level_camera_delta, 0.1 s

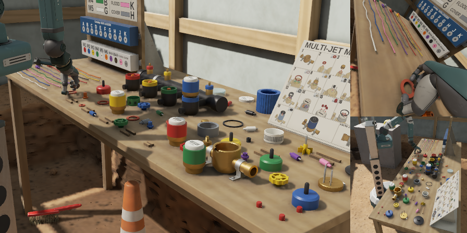R -413 499 1761, 0 100 0, 32 0 95, 24, tips 17 20 106, 17 74 107, 6 43 71. Base. Camera 504, 0 32 95, 100 -1 0

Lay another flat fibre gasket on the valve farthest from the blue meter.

R501459500501500499485t500503499i501496499m500500497 B500500500
